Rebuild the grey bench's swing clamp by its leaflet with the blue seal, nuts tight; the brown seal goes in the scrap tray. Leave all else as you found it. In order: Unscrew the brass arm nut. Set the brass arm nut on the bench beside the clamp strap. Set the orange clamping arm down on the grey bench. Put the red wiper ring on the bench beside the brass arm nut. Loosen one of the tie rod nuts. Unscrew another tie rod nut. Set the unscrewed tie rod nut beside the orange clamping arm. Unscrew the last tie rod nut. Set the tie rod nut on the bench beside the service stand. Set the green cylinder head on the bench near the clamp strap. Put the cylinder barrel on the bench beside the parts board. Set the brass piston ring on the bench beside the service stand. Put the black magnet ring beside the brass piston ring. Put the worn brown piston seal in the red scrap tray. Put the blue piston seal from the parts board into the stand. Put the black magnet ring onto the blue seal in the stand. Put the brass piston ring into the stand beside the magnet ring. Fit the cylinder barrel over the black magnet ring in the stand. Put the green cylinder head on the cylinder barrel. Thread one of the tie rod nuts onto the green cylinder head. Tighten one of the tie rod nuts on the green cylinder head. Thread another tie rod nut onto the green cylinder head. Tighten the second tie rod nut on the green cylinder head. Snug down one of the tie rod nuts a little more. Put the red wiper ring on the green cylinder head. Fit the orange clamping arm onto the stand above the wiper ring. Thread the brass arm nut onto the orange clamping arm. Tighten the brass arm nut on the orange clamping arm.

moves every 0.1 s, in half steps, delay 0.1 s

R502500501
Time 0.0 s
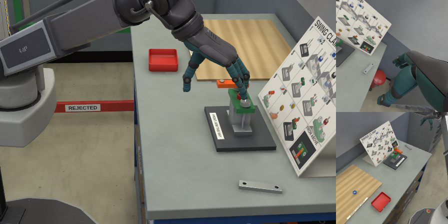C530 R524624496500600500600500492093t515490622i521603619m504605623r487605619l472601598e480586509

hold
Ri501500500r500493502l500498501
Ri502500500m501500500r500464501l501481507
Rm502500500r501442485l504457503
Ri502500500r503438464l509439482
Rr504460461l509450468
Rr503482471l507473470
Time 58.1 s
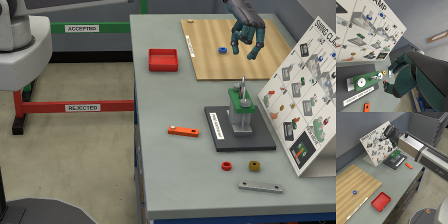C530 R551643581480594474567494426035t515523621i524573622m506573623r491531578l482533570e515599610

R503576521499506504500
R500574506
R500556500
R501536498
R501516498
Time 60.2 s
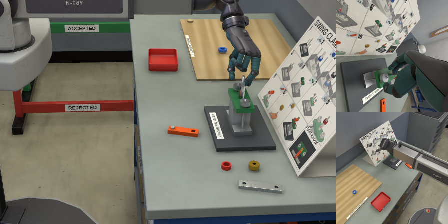C530 R551664584477594474565495424038t515521621i524574622m506574623r491531578l482533570e517618613

R501518498
hold
R501502498
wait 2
Rt500503500i500499500m500497500
Rt500506500i500496500m500494500
Rt500510500i500492500m500491500
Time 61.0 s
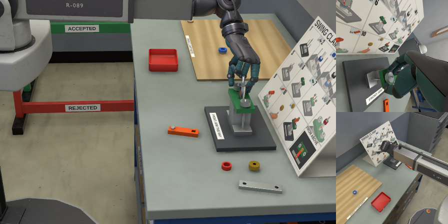C530 R551668584477594474565495424036t515522621i524573622m506572623r491531578l482533570e517620613

Rt500510500i500491500m500496500
Rt500498500i500492500m500496500
Ri500498500m500496500
Rt500502499i500501500m500501500
Rt502517496i499496499m500495498r500500498l501500499
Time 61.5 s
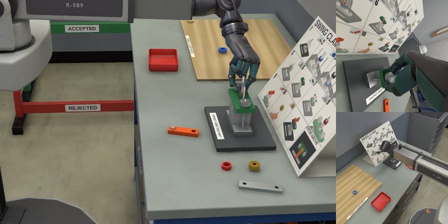C530 R551667584477594474565495424025t515525622i524564623m506565623r491531578l482533570e517620613

Rt503529490i498489497m499489495r500499496l501499496
Rt503524492i499491498m499490496l502499496
Rt503524491i499490498m499490496r500499496l502499496
Rt503527489i499488497m500488495r500499496l502500496
R501500496500478500500t503530487i498487496m500486494r500499496l501499496
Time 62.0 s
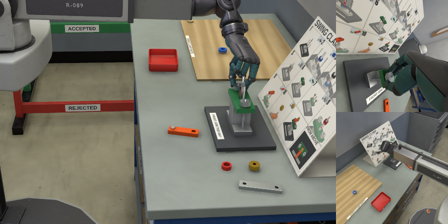C530 R551668584477594475565495424020t515528622i524563623m506564622r491530574l483531565e517620613

R498500499500438500500t504533484i497485495m500485493r500499496l501499496
R496500499500412500500t504535483m499484493r500499496l500499496
R494500498500406500500i498485495r500499496
R495502496500406500500r500499496l500500498
R495502496501406498500m499484492r500500496l500501498
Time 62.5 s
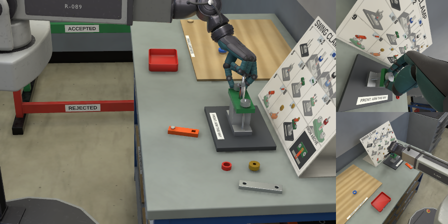C530 R550668584497594466598496481019t516529621i523563622m506564622r491529569l483530559e498619601

R497502495501408498500r500500496
R497502492501410498500
R497502492501408498500r500500497
R499502492501406498500
R501500493501420498500t502532484m500483492r500500497
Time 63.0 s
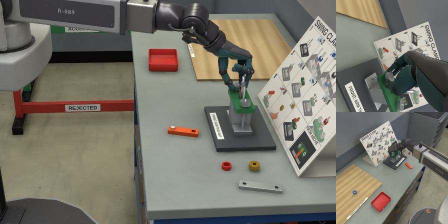C530 R550667584522594473583496556019t516530621i524564622m506564622r492528566l483531557e493619583

R502500494503456500500
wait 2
R503502497500500500500t501528487i497486495m499485493
Rt500512496i499494499m499494498r500500499
Rt500499500i501500500m499500500r500500501l501500500
R504500498i501500500m500501500r499500500l501500500
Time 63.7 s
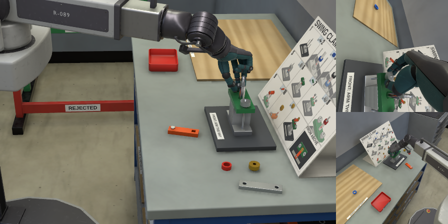C530 R550667584531594484557495582020t516530621i524564622m507565622r492528565l483531556e498619573

R504490498t500499500i500501500r500500499l499500500
R501478498m501501500r500500499l499500500
R501464498t500499500i499502500m500502500
R500450497500504500500t500494500i499506500m500506500r500500503l501500503
R494438492502516504500t499492500i500509500m499508500l500500505
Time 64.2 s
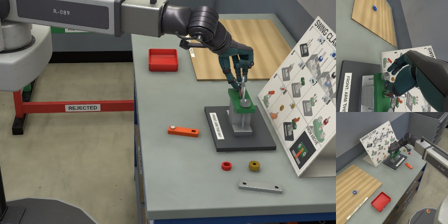C530 R550661584531594484557495582025t516527621i524567623m507567623r492528565l482531556e497613573

R489432485505532507500i500507500r500502507l500500506
R483444477509548508500r500501506l500501507
R479462472511560509500r500501505l500500505
R479474469512566508500r500502506l500500506
R482480469513568506500l500500505
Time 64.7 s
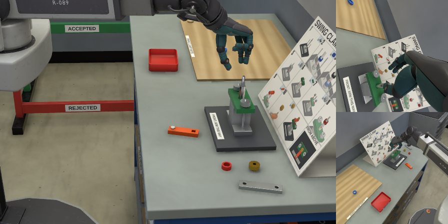C530 R546647579518597481582495557040t516520621i524575623m506575623r492529573l482532564e492602575

R488482468513568506500l500501505
R495482469513566503500
R505484470513566500500l500501502
R513484469513566500500
R522482469514568499500
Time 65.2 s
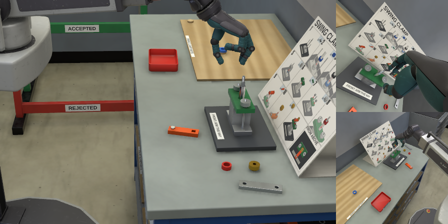C530 R543641570503599490599496489040t515519621i524575623m506575623r492531578l482532570e490596580

R528484471514568496500
R532496472511566493500
R533512473511564493500
R528540479508552494500
R520566483505538494500
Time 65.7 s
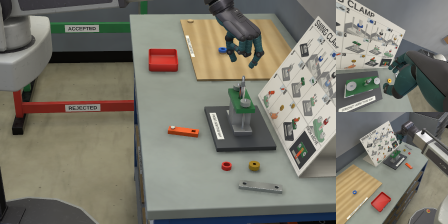C530 R549640563504600500577497436040t515519621i524575623m506575623r492531578l482532570e499595582

R512580489503522497500
R505578497
R503560500
R501536498500500500500
R501516498
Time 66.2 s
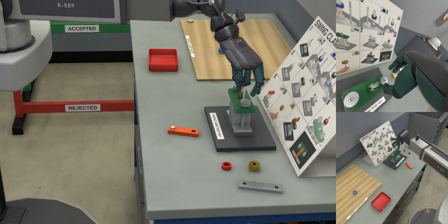C530 R552659561507600502564497423040t515519621i524575623m506575623r492531578l482532570e504611583

hold
hold
hold
R500508497
R500518497t500507499i499497500m500497499r500499499l501500500
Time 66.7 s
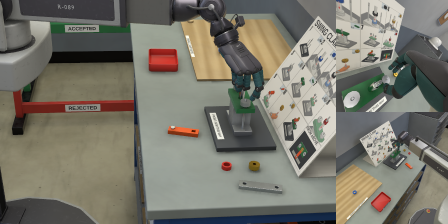C530 R552661561507600502564497423040t515519621i524575623m506575623r492531578l482532570e504613583

R500524497t500501500i500499500m500499500r499500500l500500501
R501526498t500505500i499498500m500498500
R501522498t500498501i500501500m500501501
R501516498
R501508498
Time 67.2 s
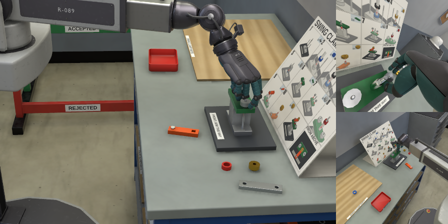C530 R552667561507600502564497423036t515523622i523573623m506573623r491532578l482532570e504617583

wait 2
Rt500504500i500498500m500496500
Rt500507500i500494500m500493500
Rt500510500i500491500m500490500
Rt500504500i500490500m500494500
Rt500499500i500496500m500495500
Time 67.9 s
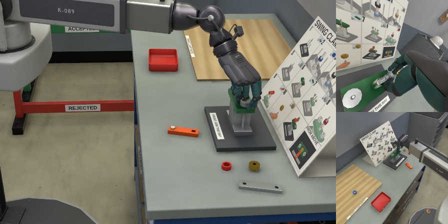C530 R552667561507600502564497423027t515526622i524569623m506568623r491532578l482532570e504618583

R501502498t500502499i500498500m500499500
Rt501516495i499495498m500493497r500499498l501500499
Rt503530488i498488496m499487494r501499496l502499496
Rt504537482i498482494m499482491
Rr500499496l502499496
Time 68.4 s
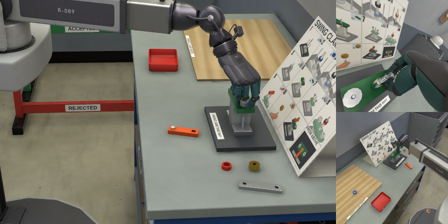C530 R552668561507600502564497423021t515528622i523564622m506563623r491531577l482532569e503618583

Rr500499496l502499496
Rt505535483r500499496
R504500498500476500500r500499496l501499496
R504500498500434500500r500499496l501500497
R504500498500406500500t506533484i496484495m498484492r500499496l500500497
